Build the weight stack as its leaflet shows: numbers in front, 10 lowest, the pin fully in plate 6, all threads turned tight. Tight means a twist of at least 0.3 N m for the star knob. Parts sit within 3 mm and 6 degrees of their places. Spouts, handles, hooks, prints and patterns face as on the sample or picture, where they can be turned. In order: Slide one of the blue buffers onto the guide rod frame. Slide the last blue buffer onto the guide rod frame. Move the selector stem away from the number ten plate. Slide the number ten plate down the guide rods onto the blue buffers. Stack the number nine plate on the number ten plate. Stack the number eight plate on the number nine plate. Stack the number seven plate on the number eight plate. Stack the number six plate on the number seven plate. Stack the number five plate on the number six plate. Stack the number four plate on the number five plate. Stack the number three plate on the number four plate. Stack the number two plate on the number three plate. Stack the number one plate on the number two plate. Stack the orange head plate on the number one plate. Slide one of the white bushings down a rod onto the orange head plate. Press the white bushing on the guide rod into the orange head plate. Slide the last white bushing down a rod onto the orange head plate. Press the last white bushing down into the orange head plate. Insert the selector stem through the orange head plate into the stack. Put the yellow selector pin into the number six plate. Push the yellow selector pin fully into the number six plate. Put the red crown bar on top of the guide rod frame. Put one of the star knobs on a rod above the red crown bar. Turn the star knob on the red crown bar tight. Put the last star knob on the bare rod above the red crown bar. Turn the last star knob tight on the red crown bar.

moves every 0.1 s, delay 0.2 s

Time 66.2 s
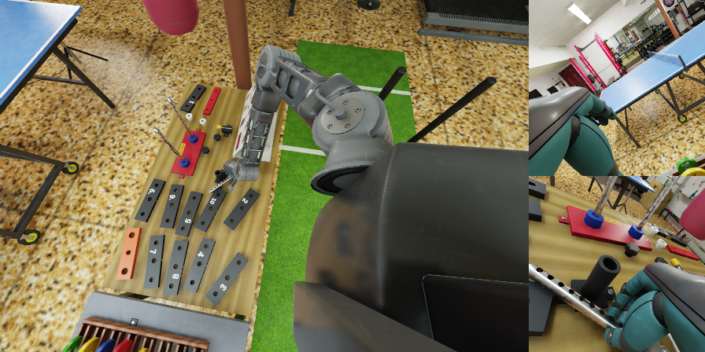C568 R463714340497600497435500576011t516536624i523562625m506561625r490540562e510594368 L408594161461592504592539491096t515512623i521394624m504394625r487393622e512582094 E415568

Rr500501497
hold
R500499501499500501500
R500494501r500501499
R500487501
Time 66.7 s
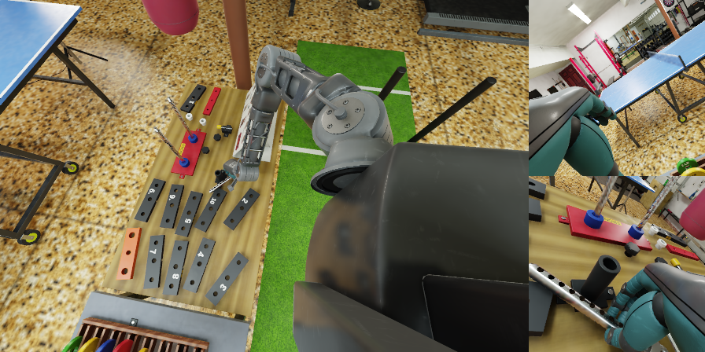C568 R463714340497600497435500576011t515536624i523562625m505561625r490541558e510594368 L408594161461592504592539491096t515512623i521394624m504394625r487393622e512582094 E415568

R499477500
R499469500r500501499
R499461500
R500459501
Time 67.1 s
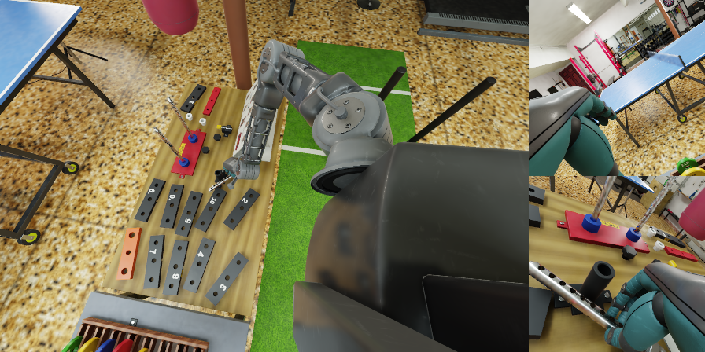C568 R463710340496600496435500576011t515536624i523562625m505561625r490542557e512591370 L408594161461592504592539491096t515512623i521394624m504394625r487393622e512582094 E415568

R500464500
R500473500
R500485499
R500494500
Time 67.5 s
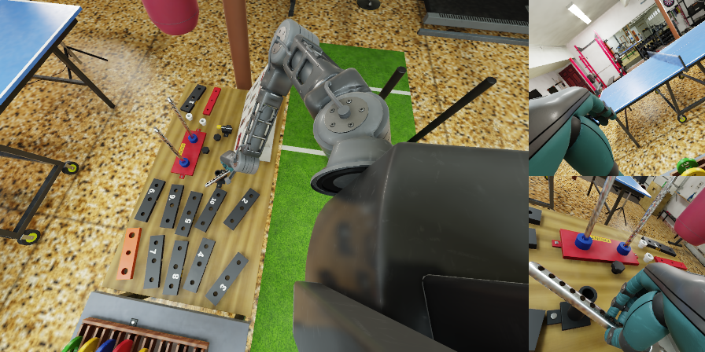C568 R463695340496600496435500576011t515536624i523562625m505561625r490543556e520583374 L408594161461592504592539491096t515512623i521394624m504394625r487393622e512582094 E415568

hold
hold
hold
hold
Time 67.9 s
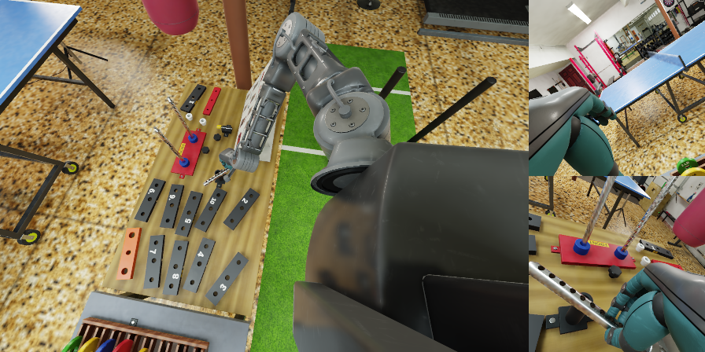C568 R463691340496600496435500576011t515536624i523562625m505561625r490543556e522581375 L408594161461592504592539491096t515512623i521394624m504394625r487393622e512582094 E415568

R499499501t502524490m500487494e495498499
Re497497500
hold
hold
hold
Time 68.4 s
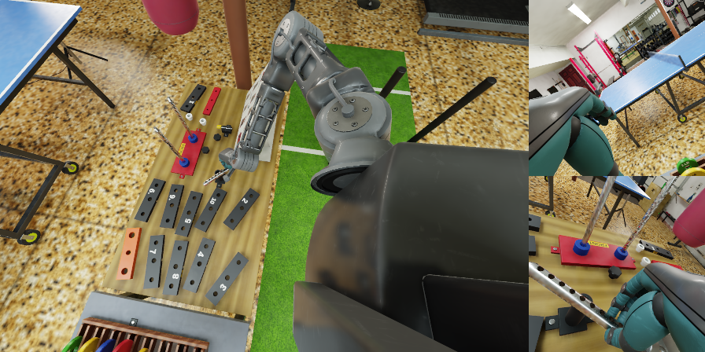C568 R463691340496600496435500576011t515535624i523562625m506561625r490543556e521580375 L408594161461592504592539491096t515512623i521394624m504394625r487393622e512582094 E415568

R499499500500501500500
R499499501500505500500
R499499502501509499500
R499500504501514499500
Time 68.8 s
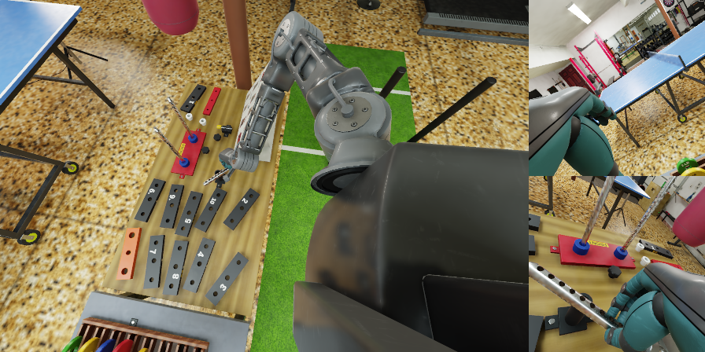C568 R463691340496600496435500576011t515535624i523562625m506561625r490543556e521580375 L408594161461592504592539491096t515512623i521394624m504394625r487393622e512582094 E415568

R499500505501517499500
R499500506501519499500
R499500506501520499500
R499500506500520499500
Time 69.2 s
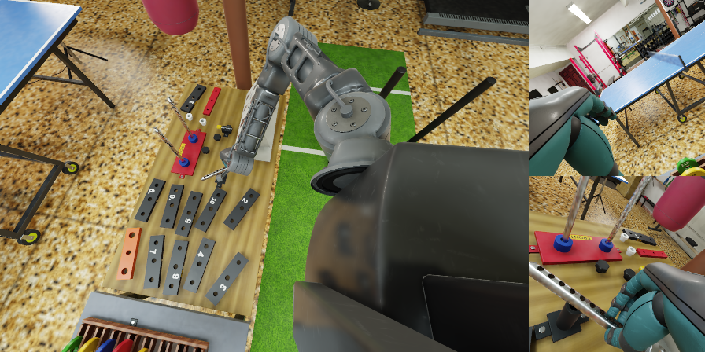C568 R462692342496600498452500588011t515535624i523562625m506561625r490543556e518582374 L408594161461592504592539491096t515512623i521394624m504394625r487393622e512582094 E415568

R499500506500520499500
R498500506500520499500
R498500506501520498500
R498499506501520498500e487503495
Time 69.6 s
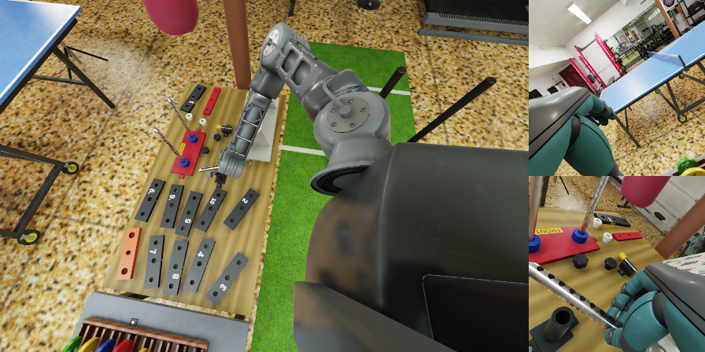C568 R462692344497600499479500598011t515535624i523562625m506561625r490543556e514585372 L408594161461592504592539491096t515512623i521394624m504394625r487393622e512582094 E415568

R498499506500520498500e488502495
R498500506500520499500e490504495
R499500506500520499500e493504496
R500500506500520499500e493504496
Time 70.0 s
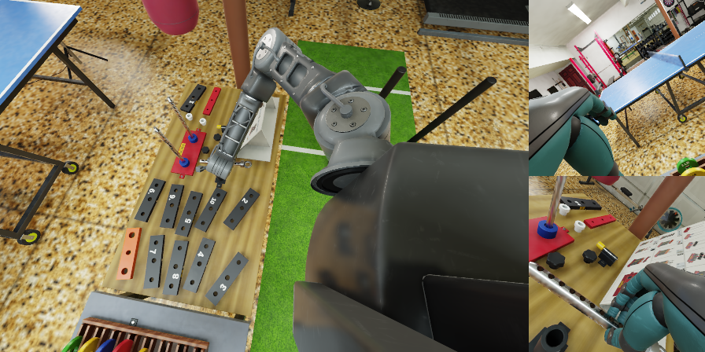C568 R462693346499600500504500600011t515535624i523562625m506561625r490543556e509586370 L408594161461592504592539491096t515512623i521394624m504394625r487393622e512582094 E415568

R499499506500520499500
R498500506499520498500
R498500506499520498500
R498500506499520499500t501524490m499486493
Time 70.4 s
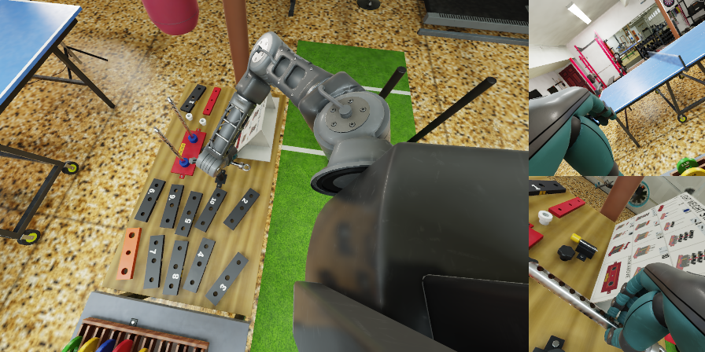C568 R461693349501600500535500594011t515535624i523562625m506561625r490543556e506588369 L408594161461592504592539491096t515512623i521394624m504394625r487393622e512582094 E415568

R499500507500520499500
R499503507500520499500
R499508506499519499500
R499519504499514499500
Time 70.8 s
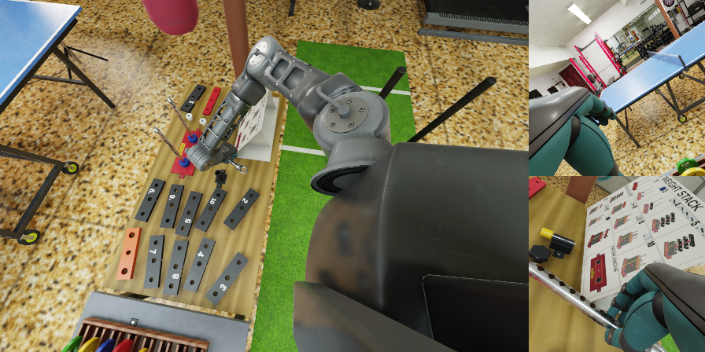C568 R461694351503600498560500580011t515535624i523562625m505561625r490543556e504590367 L408594161461592504592539491096t515512623i521394624m504394625r487393622e512582094 E415568

R499529503500509500500e487514488
R500536501500505500500
R499535501
R500527501
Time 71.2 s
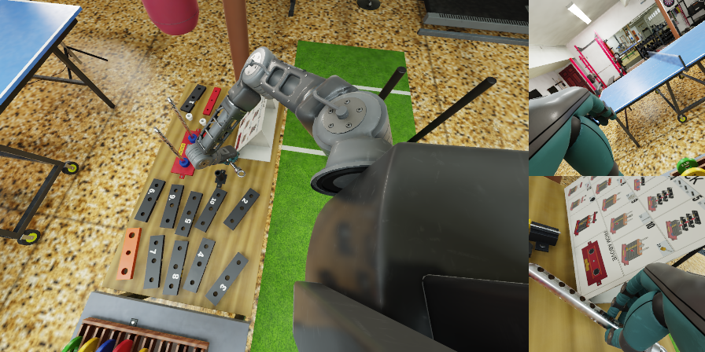C568 R461703352503600497574499567011t515535624i523561625m505561625r490543556e501594364 L408594161461592504592539491096t515512623i521394624m504394625r487393622e512582094 E415568

R501518501
R500510501
R499506500
R499505500
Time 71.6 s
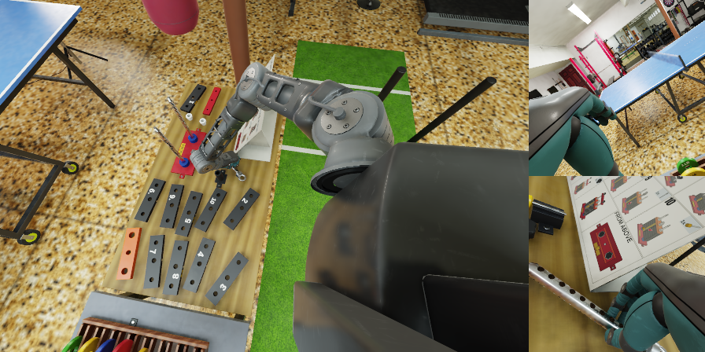C568 R461713353503600497575500567011t515535624i523561625m505561625r490543556e498601359 L408594161461592504592539491096t515512623i521394624m504394625r487393622e512582094 E415568

R500505500
hold
hold
hold
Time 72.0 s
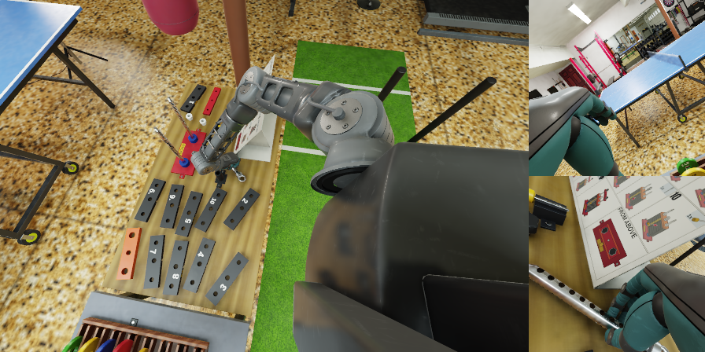C568 R460716353503600497575500567011t515535624i523561625m505561624r490543556e497602358 L408594161461592504592539491096t515512623i521394624m504394625r487393622e512582094 E415568

R500499500
hold
hold
hold
R500499500
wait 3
R500500500t500517494i499490497m500491496
Rt500505499i500497499m500497499
Rt500499500i500501500m500501500
Rt500497500i500504500m500504500
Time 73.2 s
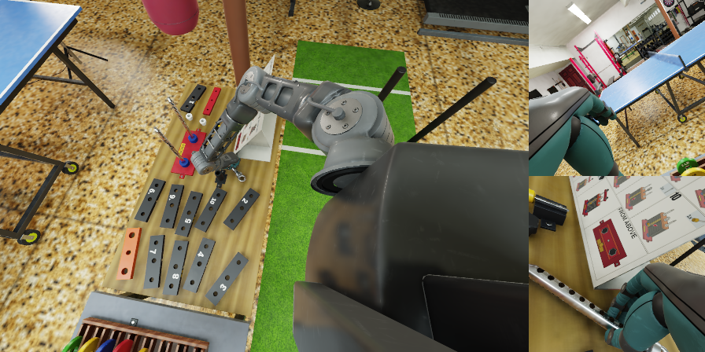C568 R460716353503600497574500567011t515535624i523561625m505561624r490543556e497602358 L408594161461592504592539491096t515512623i521394624m504394625r487393622e512582094 E415568

hold
hold
R500498500t500492500i500505500m500505500r500499502
R500489500r500499505
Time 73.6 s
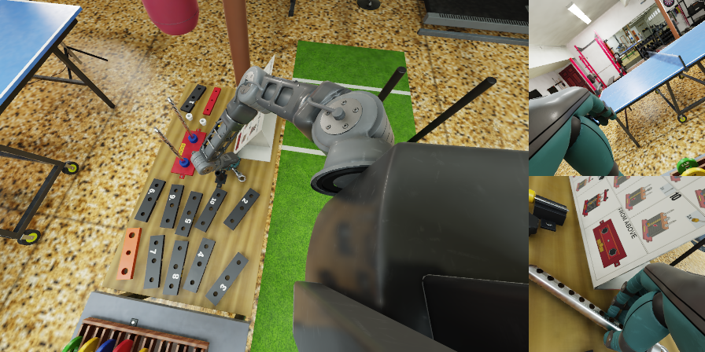C568 R460716353503600497575500567017t515532624i523564625m505563624r490543556e497602358 L408594161461592504592539491096t515512623i521394624m504394625r487393622e512582094 E415568

R500476500i500504500m501504501r500499505
R500462501m501502501r500499506
R499451501r500499505
R499445500r500499504
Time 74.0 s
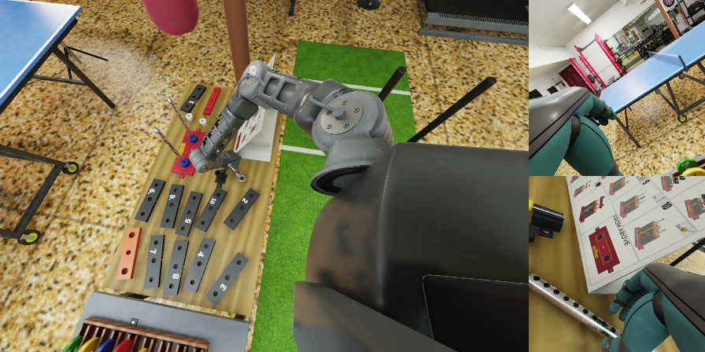C568 R461709352503600497574500567030t515524624i523570625m506569625r490542561e499600360 L408594161461592504592539491096t515512623i521394624m504394625r487393622e512582094 E415568

R499444500m500501500
R500444500
R500444500r500500501e513474513
R500443500
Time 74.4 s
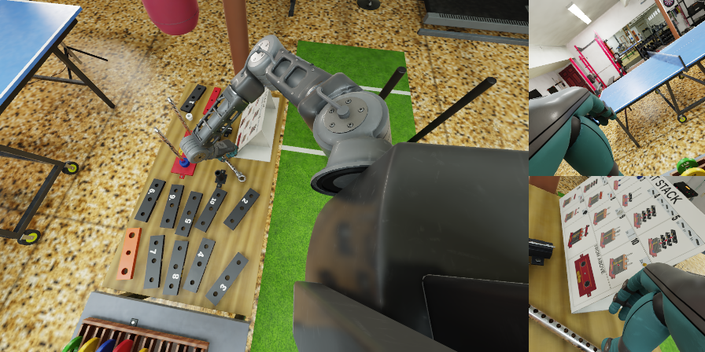C568 R460687353503600497574500567031t515524624i523570625m506570625r490541565e505589368 L408594161461592504592539491096t515512623i521394624m504394625r487393622e512582094 E415568

R500443500
R500444500
R500444500
R499444500
